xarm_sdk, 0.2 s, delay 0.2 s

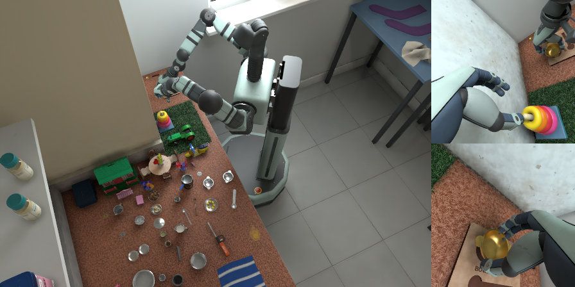R 546 -88 34, -2 -2 -100, 97 25 -2, 43, tips 13 9 104, 20 65 105, 5 64 105, -8 35 49. L 469 108 220, 0 0 -100, -90 43 0, 41, tips 12 -13 105, 20 -67 106, 5 -66 106, -8 -34 56. Base. Camera -15 1054 1557, 12 -48 -87, -98 -22 -1
right.set_servo_cartesian([546.3, -88.0, 33.7, -178.8, 0.7, 104.5])
right.set_gripper_position(455)
right.move_thumb(13.3, 8.5, 104.2)
right.move_index(20.2, 64.7, 105.0)
right.move_middle(5.2, 63.7, 105.3)
right.move_ring(-8.3, 34.8, 49.1)
left.set_servo_cartesian([469.3, 108.1, 220.0, 179.9, 0.0, -115.5])
left.set_gripper_position(435)
left.move_thumb(12.4, -12.6, 104.7)
left.move_index(19.6, -66.5, 105.9)
left.move_middle(5.4, -66.3, 105.6)
left.move_ring(-8.4, -33.8, 55.5)
base.move(0.0, 0.0, 0.0)

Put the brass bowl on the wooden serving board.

right.set_servo_cartesian([545.5, -89.8, 21.3, -178.8, 0.7, 104.5])
right.set_gripper_position(415)
right.move_thumb(13.3, 9.5, 104.2)
right.move_index(20.2, 63.7, 105.0)
right.move_middle(5.2, 62.7, 105.3)
right.move_ring(-8.3, 34.8, 49.0)
left.set_servo_cartesian([469.1, 108.0, 220.1, 179.9, 0.0, -115.5])
left.set_gripper_position(438)
left.move_thumb(12.5, -12.3, 104.7)
left.move_index(19.6, -66.7, 106.0)
left.move_middle(5.4, -66.4, 105.5)
left.move_ring(-8.4, -33.8, 55.2)
base.move(0.0, -0.2, 0.0)
